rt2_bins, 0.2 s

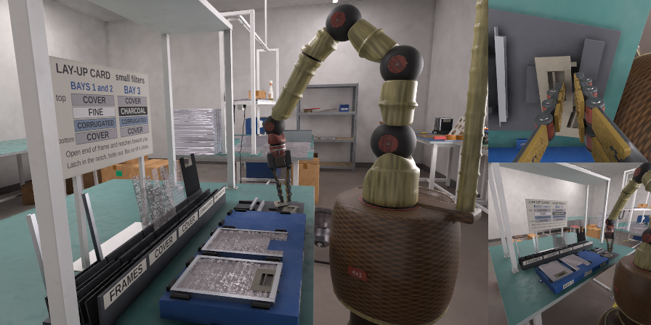R 117 -369 804, -7 14 -99, -75 65 14, 13. Base. Camera 1003 461 1152, -63 -76 -17, -77 64 -2

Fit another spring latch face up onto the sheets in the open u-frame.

0 128 128 122 128 128 128 230 128 128 128
